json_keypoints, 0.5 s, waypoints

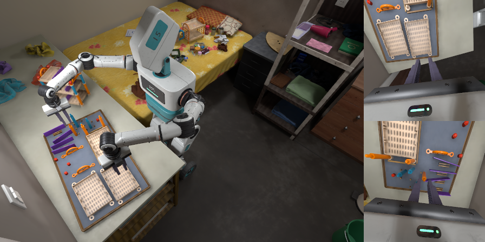R 582 -323 166, 0 0 -100, 99 -16 0, 22. L 540 220 263, 0 0 -100, -99 13 0, 27. Base. Camera 650 701 1218, -44 -41 -80, -70 71 3
{"right": {"points": [581.5, -322.8, 286.1, 561.1, -319.2, 166.0, 602.3, -326.0, 166.1]}, "left": {"points": [539.4, 220.6, 382.5, 516.3, 223.3, 262.4, 563.3, 217.1, 262.6]}, "base": [0.0, 0.0, 0.000]}

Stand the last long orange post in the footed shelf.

{"right": {"points": [581.1, -321.3, 251.2, 560.8, -318.1, 131.1, 602.0, -324.9, 131.2]}, "left": {"points": [539.5, 220.4, 382.4, 516.3, 223.2, 262.3, 563.3, 216.9, 262.4]}, "base": [-0.1, 0.0, 0.000]}
